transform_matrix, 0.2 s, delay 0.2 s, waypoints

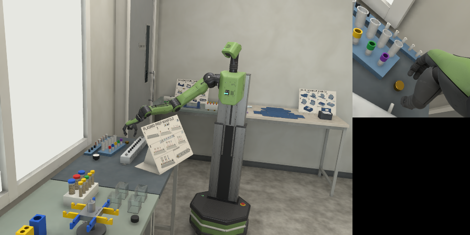R 489 -643 76, -7 -7 -99, 17 -98 6, 49, tips 15 15 124, 23 79 125, 6 79 125, -10 40 66. Base. Camera 2477 378 803, -92 -31 -25, -33 94 6
matrix: 0.983 0.169 -0.072 0.489 0.164 -0.984 -0.071 -0.643 -0.083 0.058 -0.995 0.076; gripper: 0.049; thumb: 0.015 0.015 0.124; index: 0.023 0.079 0.125; middle: 0.006 0.079 0.125; ring: -0.010 0.040 0.066
base: 0.000 0.000 0.000

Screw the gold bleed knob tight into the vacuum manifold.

matrix: 0.957 0.283 -0.068 0.495 0.277 -0.957 -0.085 -0.665 -0.089 0.062 -0.994 0.046
base: 0.000 0.000 0.001
